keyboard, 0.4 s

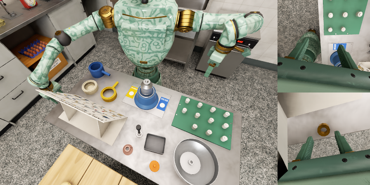R -570 717 461, 1 100 0, -44 1 -90, 54. L 345 476 459, 0 100 0, -65 0 -76, 73. Base. Camera 758, -3 82 57, 100 4 0

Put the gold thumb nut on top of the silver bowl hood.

R> d5 f24 s4
